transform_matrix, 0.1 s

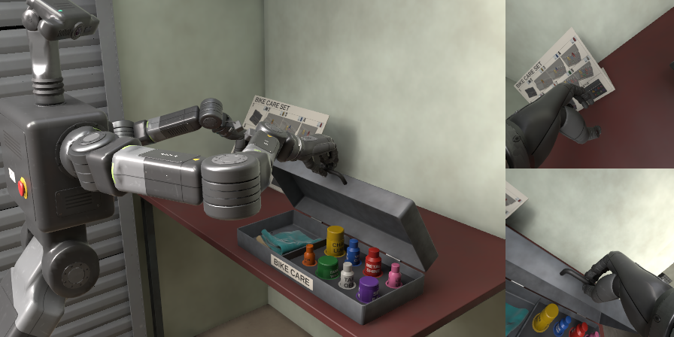R 544 -321 270, 52 0 -85, 85 0 52, 0, tips 15 38 124, 23 52 126, 6 51 125, -10 43 56, -22 42 51. L 630 121 152, 14 1 -99, -99 -7 -14, 46, tips 15 -17 124, 24 -77 125, 6 -77 125, -10 -40 66, -21 -39 60. Base. Camera -340 -1245 736, 55 76 -34, 81 -59 -2
right matrix: 0.005 0.853 0.522 0.544 1.000 -0.004 -0.003 -0.321 0.000 0.522 -0.853 0.270; gripper: 0.000; thumb: 0.015 0.038 0.124; index: 0.023 0.052 0.126; middle: 0.006 0.051 0.125; ring: -0.010 0.043 0.056; little: -0.022 0.042 0.051
left matrix: 0.074 -0.988 0.135 0.630 -0.997 -0.073 0.010 0.121 0.000 -0.135 -0.991 0.152; gripper: 0.046; thumb: 0.015 -0.017 0.124; index: 0.024 -0.077 0.125; middle: 0.006 -0.077 0.125; ring: -0.010 -0.040 0.066; little: -0.021 -0.039 0.060
base: 0.000 0.000 0.000

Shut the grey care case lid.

right matrix: 0.005 0.819 0.573 0.517 1.000 -0.003 -0.004 -0.321 -0.002 0.573 -0.819 0.256; thumb: 0.016 0.059 0.115; index: 0.021 0.040 0.121; middle: 0.005 0.045 0.121; ring: -0.010 0.042 0.056; little: -0.021 0.041 0.051
left matrix: 0.074 -0.988 0.136 0.630 -0.997 -0.073 0.009 0.121 0.001 -0.136 -0.991 0.152; thumb: 0.015 -0.016 0.124
